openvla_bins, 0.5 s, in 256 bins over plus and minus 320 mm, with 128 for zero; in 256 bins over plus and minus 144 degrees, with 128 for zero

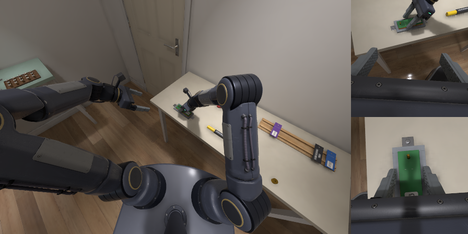R 49 -65 835, -42 15 90, 67 -62 42, 47. L -167 -81 601, 66 10 74, 46 73 -51, 110. Base. Camera 684, 0 -56 -83

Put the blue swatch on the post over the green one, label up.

133 123 117 128 128 129 109 128 128 128 128 128 128 255 128 128 128
